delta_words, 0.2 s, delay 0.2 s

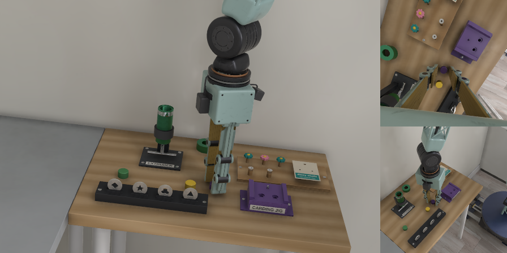R 127 703 1175, 1 100 0, 26 0 -97, 40. Camera 734, 4 44 90, 100 -10 0

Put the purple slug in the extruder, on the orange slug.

R up 1 tipaway 0 close 18
